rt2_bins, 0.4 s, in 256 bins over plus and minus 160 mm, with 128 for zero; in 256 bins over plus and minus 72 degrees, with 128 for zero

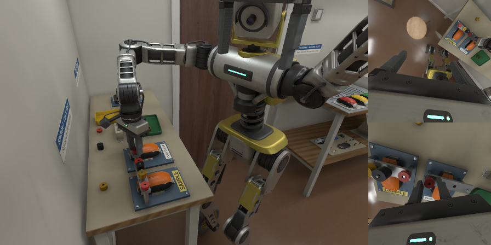R 441 -137 90, 0 1 -100, 15 -99 -1, 34. L 381 222 475, 0 0 -100, 0 -100 0, 110. Base. Camera 698 435 555, -55 -66 -51, -78 63 1

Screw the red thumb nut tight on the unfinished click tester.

0 128 128 128 128 128 163 176 128 128 128 128 128 128 0 128 128 128
